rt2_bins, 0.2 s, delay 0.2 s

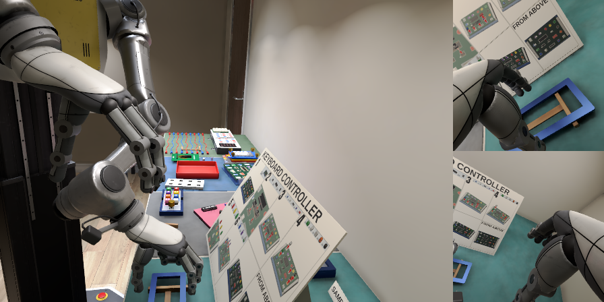R 625 -261 342, 4 2 -100, 91 41 5, 104, tips 9 -10 133, 25 112 135, 7 113 135, -11 113 131. L 583 -114 55, 1 2 -100, -77 -64 -2, 85, tips 10 -1 134, 25 -101 136, 7 -102 135, -11 -43 71. Base. Camera 927 -482 480, -50 82 -28, 84 53 6

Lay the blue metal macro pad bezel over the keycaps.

0 128 128 128 128 128 128 0 128 128 128 128 128 128 128 128 128 128 128 128 129 128 121 128 128 128 46 128 128 128 128 128 128 128 128 128 128 128 128 128 128 128
